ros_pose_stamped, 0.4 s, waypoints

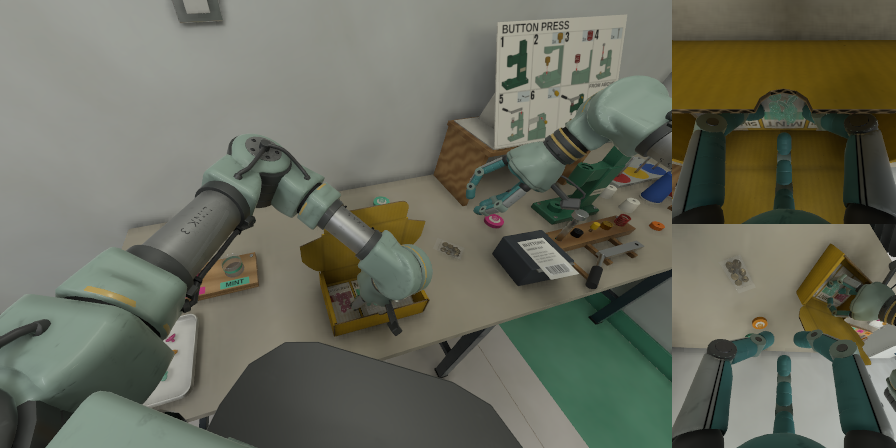R 602 -153 227, 0 50 -86, -50 75 43, 27, tips 0 -22 147, 18 11 146, -18 11 146. L 456 40 24, 36 21 -91, -84 51 -21, 41, tips 0 32 145, 28 -17 146, -18 -10 143. Base. Head 16 45. Camera 105 21 596, 68 20 -71, 28 -96 0
right_pose: {position: {x: 0.6024, y: -0.1528, z: 0.2274}, orientation: {x: -0.249, y: 0.933, z: 0.251, w: 0.069}}
right_gripper: {position: 0.0269}
right_thumb: {thumb_x: 0.0000, thumb_y: -0.0216, thumb_z: 0.1469}
right_index: {index_x: 0.0185, index_y: 0.0108, index_z: 0.1464}
right_middle: {middle_x: -0.0184, middle_y: 0.0108, middle_z: 0.1464}
left_pose: {position: {x: 0.4561, y: 0.0402, z: 0.0239}, orientation: {x: -0.497, y: 0.841, z: 0.001, w: 0.214}}
left_gripper: {position: 0.0410}
left_thumb: {thumb_x: 0.0000, thumb_y: 0.0316, thumb_z: 0.1453}
left_index: {index_x: 0.0279, index_y: -0.0170, index_z: 0.1459}
left_middle: {middle_x: -0.0184, middle_y: -0.0103, middle_z: 0.1429}
base: {forward: 0.0000, left: 0.0000, turn_left: 0.000}
head: {pan: 0.280, tilt: 0.785}

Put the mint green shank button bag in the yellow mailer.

right_pose: {position: {x: 0.6026, y: -0.1528, z: 0.2271}, orientation: {x: -0.249, y: 0.933, z: 0.251, w: 0.069}}
right_gripper: {position: 0.0272}
right_index: {index_x: 0.0182, index_y: 0.0105, index_z: 0.1466}
right_middle: {middle_x: -0.0181, middle_y: 0.0105, middle_z: 0.1466}
left_pose: {position: {x: 0.4556, y: 0.0404, z: 0.0228}, orientation: {x: -0.498, y: 0.841, z: 0.001, w: 0.214}}
left_gripper: {position: 0.0656}
left_thumb: {thumb_x: 0.0000, thumb_y: 0.0436, thumb_z: 0.1472}
left_index: {index_x: 0.0373, index_y: -0.0207, index_z: 0.1468}
left_middle: {middle_x: -0.0314, middle_y: -0.0182, middle_z: 0.1462}
base: {forward: 0.0000, left: 0.0001, turn_left: 0.000}
head: {pan: 0.282, tilt: 0.786}
